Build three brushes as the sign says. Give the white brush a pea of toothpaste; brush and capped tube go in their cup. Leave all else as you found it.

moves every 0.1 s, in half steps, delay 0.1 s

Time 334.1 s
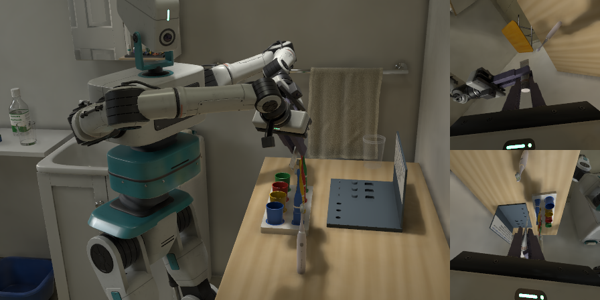C520 R542623577537572559415501553014e443573520 L542613580513544411558569543022e546586714

R500500500500500500508
hold
R500500500500500500507
hold
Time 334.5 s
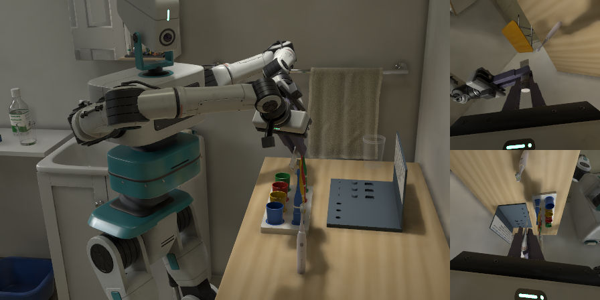C520 R542623577537572559415501553019e444573520 L542613580513544411558569543022e546586714

hold
hold
R500500500500500500493
hold
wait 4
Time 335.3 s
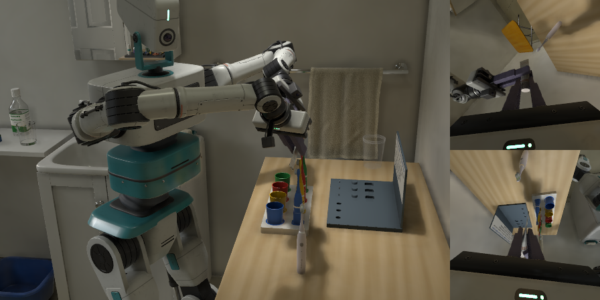C520 R542623577537572559415501553013e444573520 L542613580513544411558569543022e546586714

hold
hold
L500500500500500500513
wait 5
L501500502502506496500
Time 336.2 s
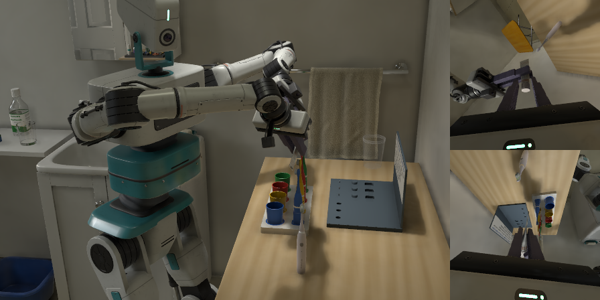C520 R542623577537572559415501553013e444573520 L542613580513544411558569543035e546586714

L503500503512520484500
L507498505519534473500
L507496505518544469500
L505496503517548467500e511510482
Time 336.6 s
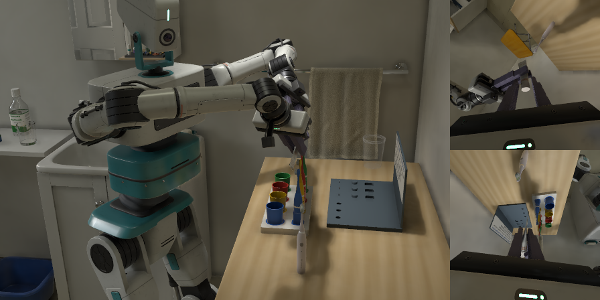C520 R542623577537572559415501553013e444573520 L542613581506550414571558539035e545584714

L504496502517554464500e521526466
L503498500517564462500
L502498499514570461500
L500496497508572464500
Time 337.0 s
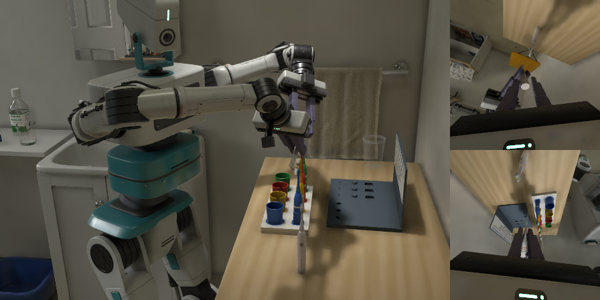C520 R542623577537572558415501553013e444573520 L544613581486562423594533510035e549587707

L497496497504566470500
L497498497502558475500
L497500497501540483500
L499500498499518493500
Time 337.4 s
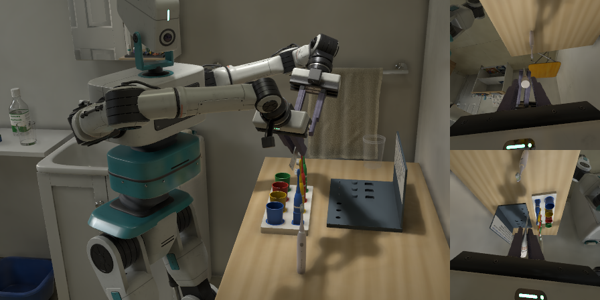C520 R542623577537572558415501553013e444573520 L543612581466571438592511463035e553587693

hold
hold
hold
hold
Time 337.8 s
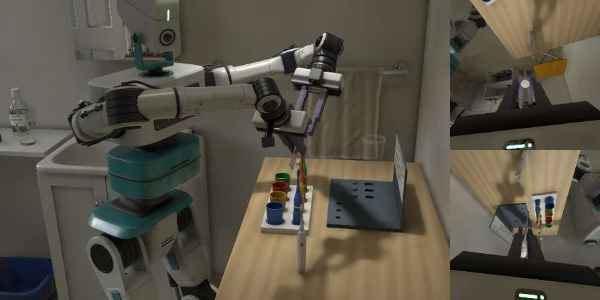C520 R542623577537572559415501553013e444573521 L543612581464572440589508455035e553587690

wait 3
L502500499500500500477
hold
hold
L499500498
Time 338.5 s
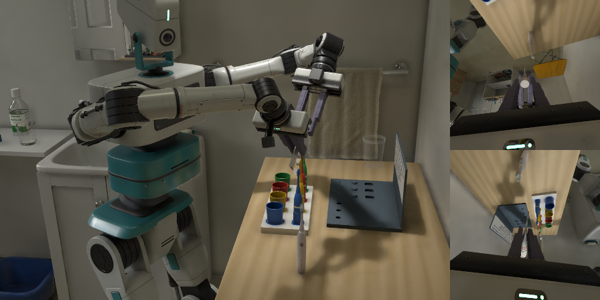C520 R542623577537572559415501553013e444573520 L543612580464572440589508455023e553587690

hold
hold
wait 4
L500500500508486512500
L500500500517468525500
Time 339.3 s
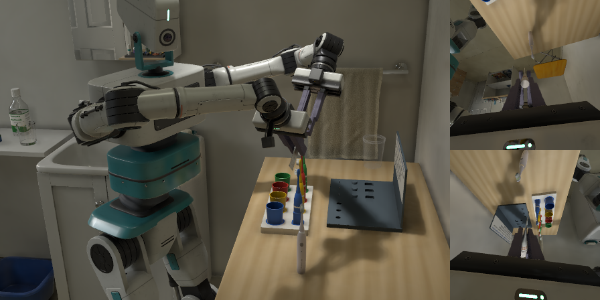C520 R541623577537572559415501553013e443573520 L543612580464572440590510457022e553587690

L500500500525450542500
L500500500532434555500
R500500500500500500497 L500500500537426561500
L500500500538426562500e494476505
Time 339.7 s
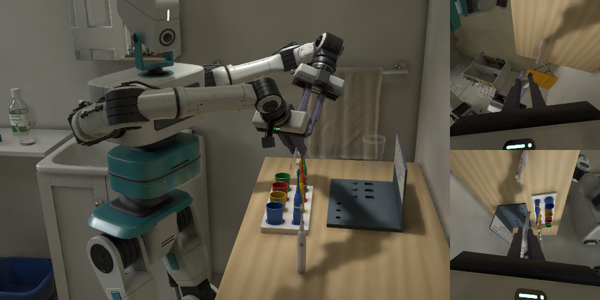C520 R541623577537572559415500552014e444574521 L543612580464572440589546501022e553585691

L499500498538426562500
L499500498538426562500
L499500498537426561500
L500500500537426561500
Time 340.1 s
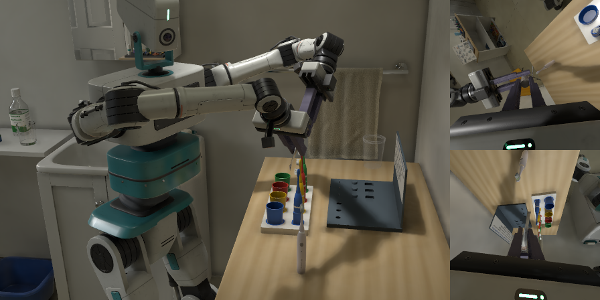C520 R541623577537572559415500552014e444573520 L544612580464572441542569559022e551580692

L498500501535426562500
L499500498535426562500e490474504
L499498498538426562500
L499498498538428562500
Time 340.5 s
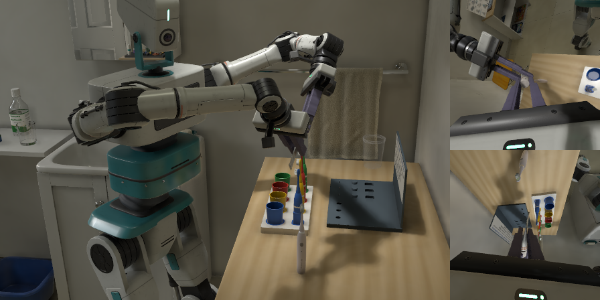C520 R541623577537572559415501552013e444574520 L544612580464572440470552580022e550576693

L499500498537428561500
L500500500537426561500
L500500500537426561500
L499500498534430558512
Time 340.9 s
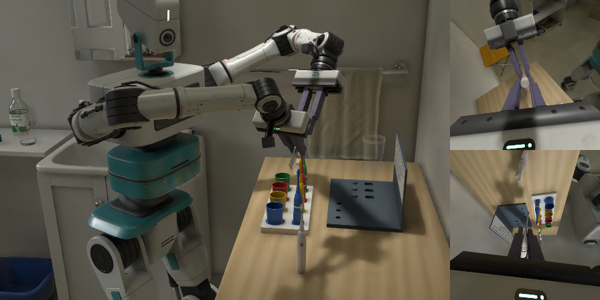C520 R541623577537572559415501552013e444574520 L544612580464572441416503555022e547570693

L499500498523454538500
L499500498509482516500
L500500500501496504500
hold
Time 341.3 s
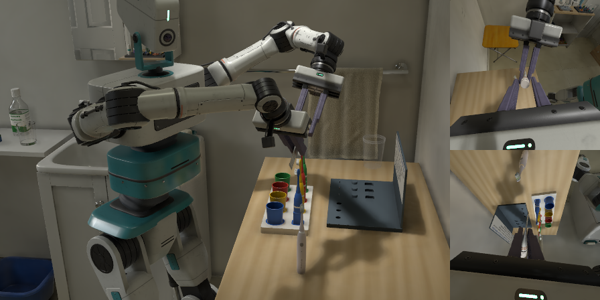C520 R541623577537572559415501552013e444574521 L543611580464572440407476528034e546567692

L500500500500500500500
hold
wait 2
L500500500484532472500
L500500500468566445500
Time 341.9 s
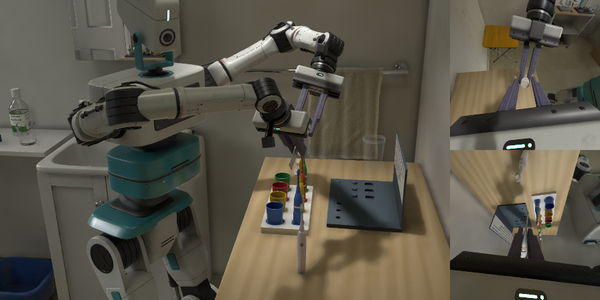C520 R541623577537572559415501552013e444574521 L543611580464572440407479531034e546567692

L501502502462576438500e511522501
L501500502461576436500
L500500500461576436500
L500500500461576436500
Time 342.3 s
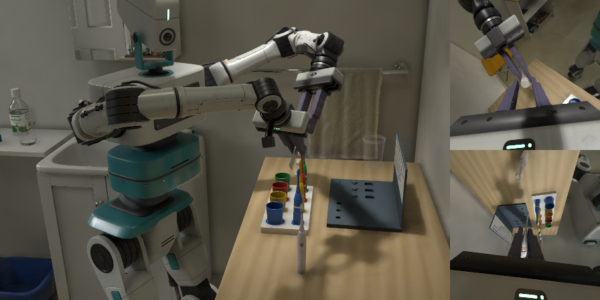C520 R541623577537572559415501552013e444573520 L543611580464572441443534575034e548572693

L500500500461576436500
L500500500461576436500
L500500500461576436500
L500500500462576438500
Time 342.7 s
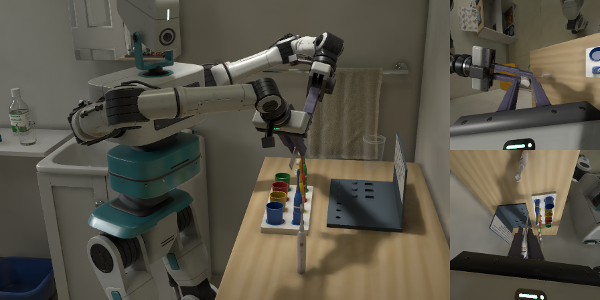C520 R541623577537572559415501552013e444573520 L543612580464572440515568572034e550578692

L500500500462576438500e505516496
L500500500462578435500
L500500500461578436500
L500500500461576436500
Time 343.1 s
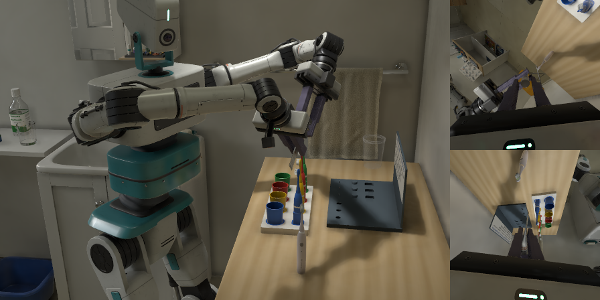C520 R541623577537572559415501553013e444574520 L543611580464572441578558523034e552582691

L500500500461576436500
L500500500461576436500
L500500500461576436500e503514497
L500500500462576438500
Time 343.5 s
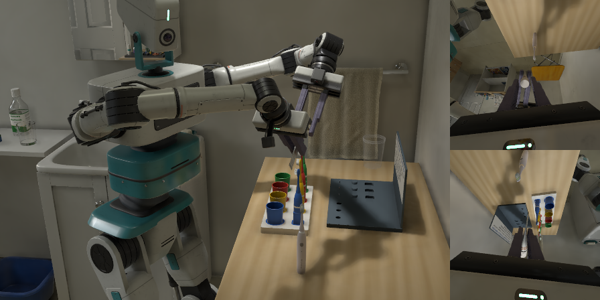C520 R541623577537572559415501552013e444573520 L543611580464572440591512460034e553587690

L500500500463576436500
L500500500462578435500
L499500498461578436500
L500502500461576436500
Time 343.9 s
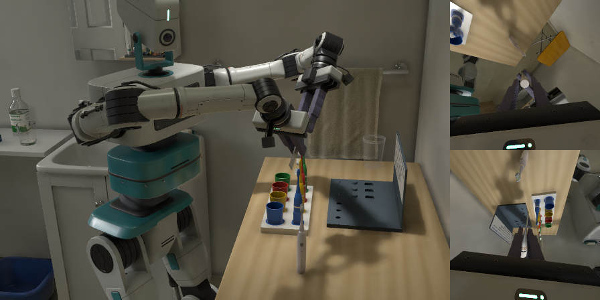C520 R541623577537572559415501552013e444573520 L543611580464572441546458422034e554591689

L500500500461576436500e502512496
L500500500463576436500
L499500498463576436500
L500500500465572441478
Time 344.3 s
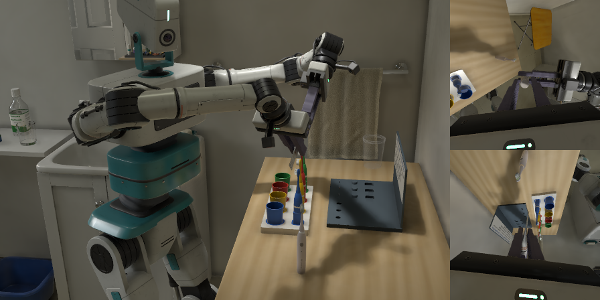C520 R541623577537572559415501552013e444574521 L543612580464572441472431433034e554594688

L501500502476548460500
L500500500488520484500
hold
hold
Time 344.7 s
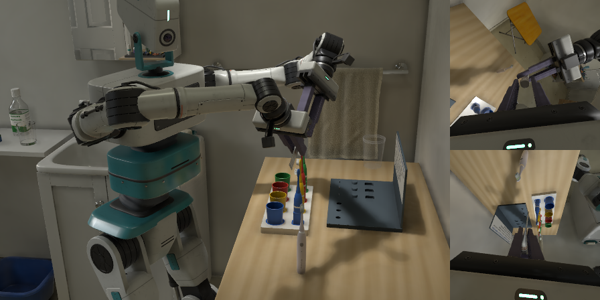C520 R541623577537572559415501552013e444574521 L543612580464571440439433457024e555597687

L500500500500500500500
hold
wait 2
L500500500518468527500
L500500500533436553500
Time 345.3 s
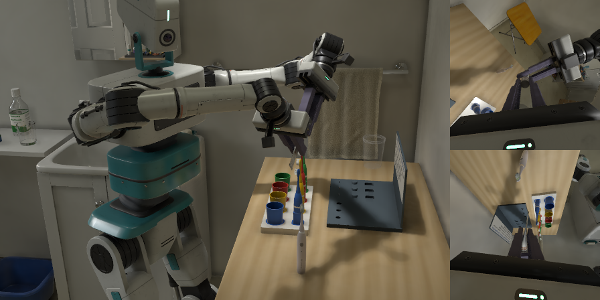C520 R541623577537572559415501552013e444574521 L543612580464572440442433454022e555597687

L500500500538426562500e498480507
L500500500538424562500
L500500500538424562500
L500500500538424565500
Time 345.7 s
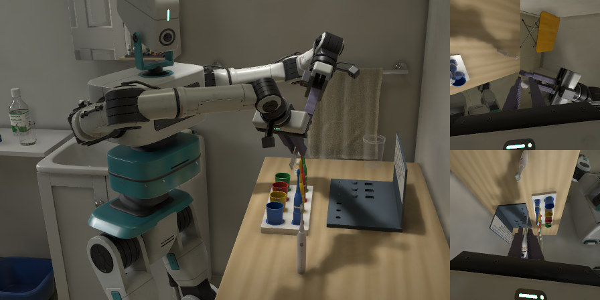C520 R541623577537572559415501552013e444573520 L543612580464572441511440421022e554593688

L500500500538424565500
L500500500538424562500e497478505
L500498500538424562500
L500498500538424562500
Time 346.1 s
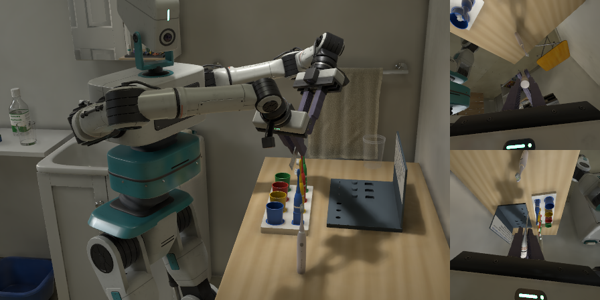C520 R542623577537572559415500553013e444573520 L544611580464572441575485436022e554590689

L500500500538424562500
L500500500539424564500
L500500500539424564500e494476505
L500500500538424562500
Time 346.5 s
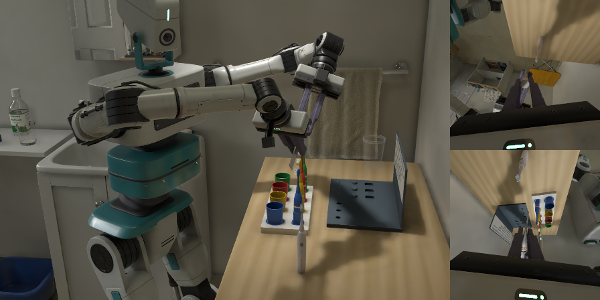C520 R541623577537572559415500553013e444573520 L543611581463572441592539491022e553586691

L500500500538424562500
L500500500538422562500
L502500499538422562500
L500500500538424562500
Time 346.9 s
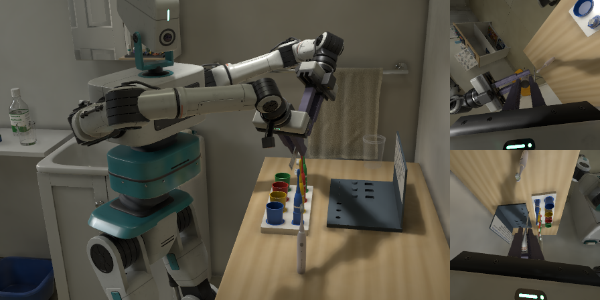C520 R542623577537572559415500552013e444574520 L543611581464572440551569552022e551581692

L500500500539424564500e491474502
L500500500539424564500
L500500500538424562500
L500500500538424562500
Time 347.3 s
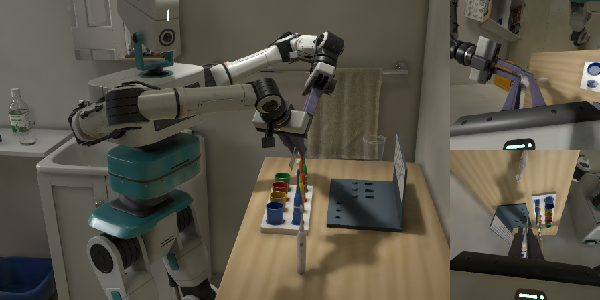C520 R541623577537572559415500552013e444574521 L543611581464572441478555580022e550576692

L500500500538424562500
L500500500539424564500
L500500500539424564500e487468498
L500498500535430559500
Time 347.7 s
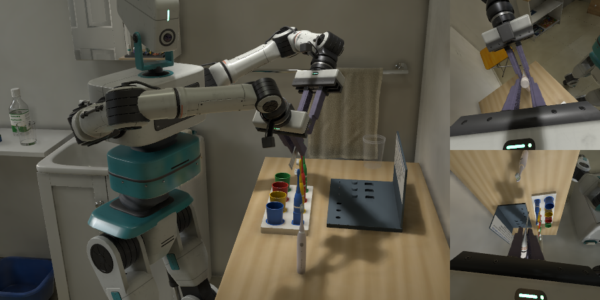C520 R541623577537572559415501552013e444574521 L544611581464572440419507558022e548572693

L502492506523458536500
L509484513508486512500
L517472525
L520460533
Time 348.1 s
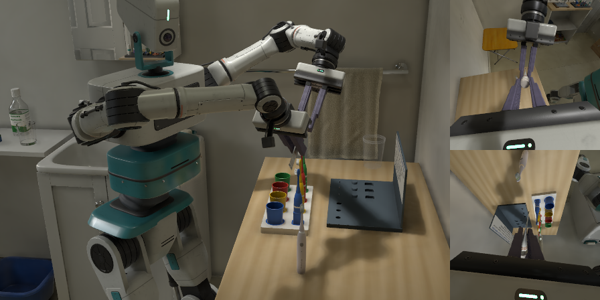C520 R541623577537572559415501552013e444573520 L545609583464572441408481534022e546567694

L518462532
L514470525
L510482515
L505492506
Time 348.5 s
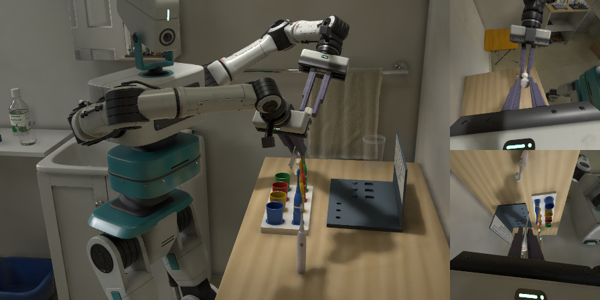C520 R541623577537572559415501552013e444573520 L549601589464571440408482534022e545566697

L501498502
hold
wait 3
R499514480484496503500
R497530460468492506500
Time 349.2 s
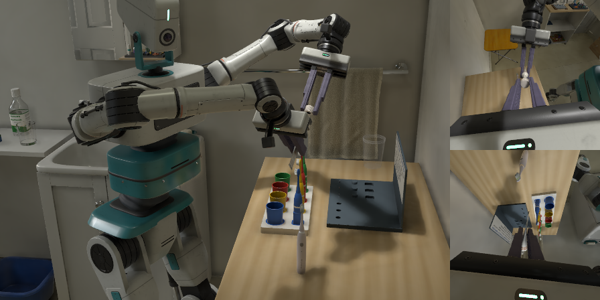C520 R541623577537572559415501552013e444573520 L549601589464572440408482534022e545566698

R496544440454488511500
R493554424443486517500
R492556417439482521500
R492554414439480521500
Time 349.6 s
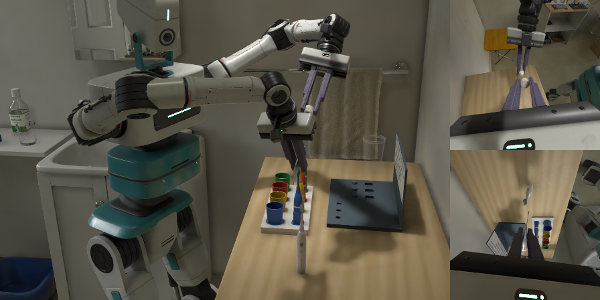C520 R540632565526590534410509543013e449568527 L549601589464572440408482534022e545566698

R491552413439480524500e552488560
R490548416443480526500e555498563
R492536433454484524500
R494526450466488519500
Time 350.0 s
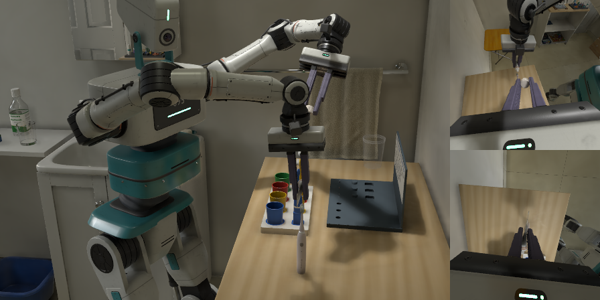C520 R538644546506600493403507524013e461566540 L549601589464572440408482534022e545566698

R497516469479492513500
R498510483488496508500
R498506491494498502500
hold
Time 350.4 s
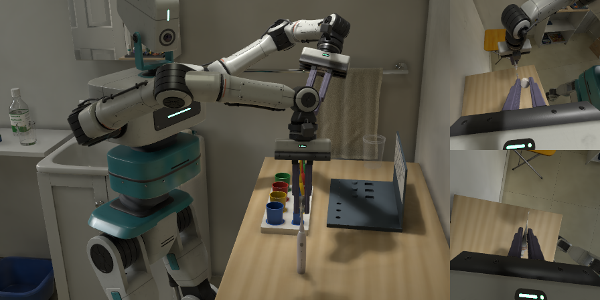C520 R537648538496597476401500517013e467569546 L549601589464572440408482534022e545566698

hold
R500500500500500500500
hold
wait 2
R504520502500496500500
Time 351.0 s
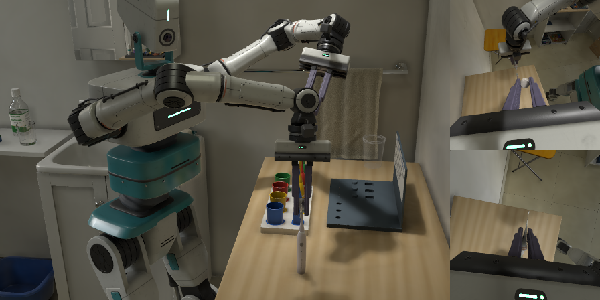C520 R537648538496597475401500517013e467569546 L549601589464572440408482534022e545566698

R507540502500494500500
R504540502500494500500e508524491 L500500500
R503530503e504522489
R501516502e503512495
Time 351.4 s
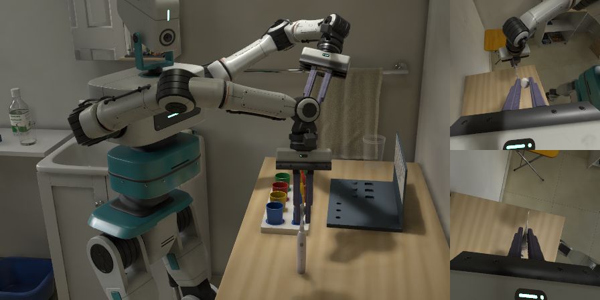C520 R538655538496597475401500513013e468572545 L549601589464572440408482534022e545566698

R501506502e502506499
hold
R500500500
hold
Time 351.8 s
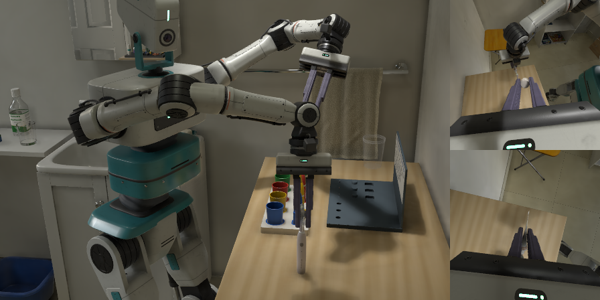C520 R538657538497597475401500513013e468574544 L549601590464572440408482534022e545567698

hold
R500500500498500501495
hold
R500500500500500500495
hold
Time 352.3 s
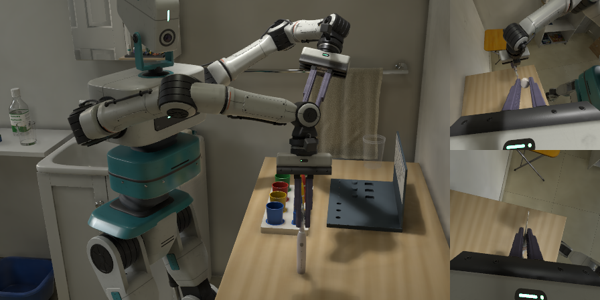C520 R538657538496596474401500513010e469575545 L549601590464572440408482534022e545566698

hold
hold
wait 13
R500500506
R499498508
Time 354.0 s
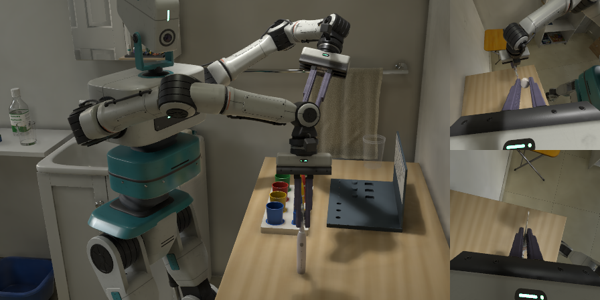C520 R538657538496597474401500513010e468574544 L549601589464572440408482534022e545566698

R499496511
R501498510
hold
R500498500
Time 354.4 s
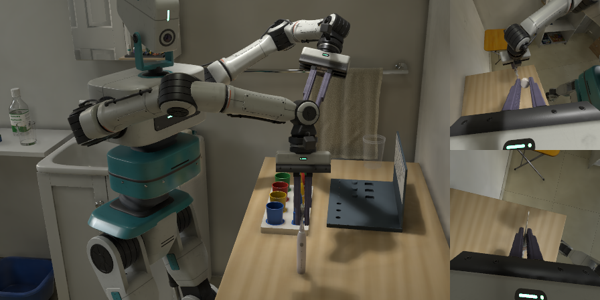C520 R538656540497597474401500513010e469574545 L549600590464572440408482534022e545566698

R500492500
R499486498
R498478494
R495474491
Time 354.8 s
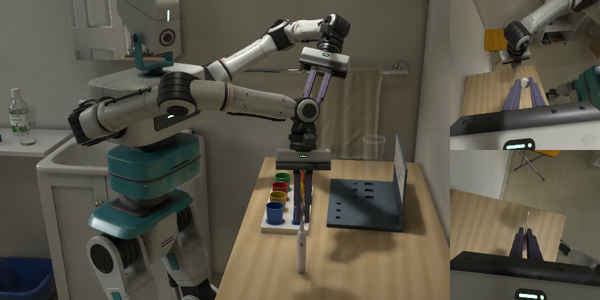C520 R538654540497597474401500513010e468573545 L549601590464572440408482534022e545566698

R496472490
R496474490
R499482493
R500494497
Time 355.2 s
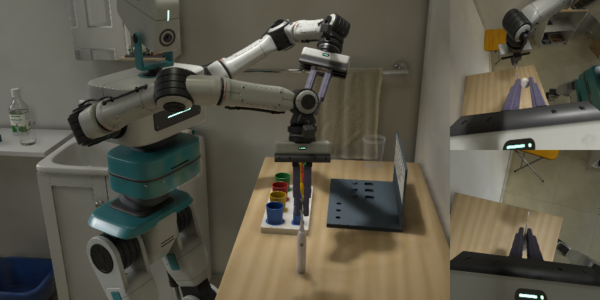C520 R537648538497597474401500513010e467571544 L549601589464572440408482534022e545566698

R500500500
hold
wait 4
R501488520512504492500
R504476541528510484500
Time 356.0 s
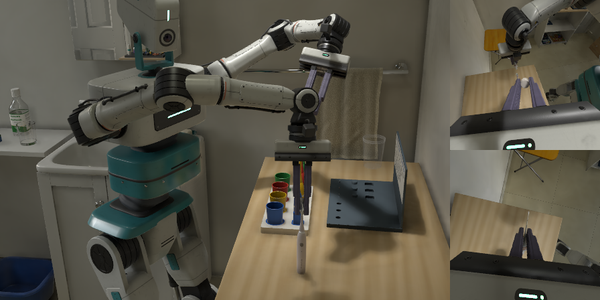C520 R538648538497597475401500513010e466571544 L549601590464572440408482534022e545566698

R506464561541518477500
R509456577551522474500
R510450584559522473500
R509448587561522476500e446510444
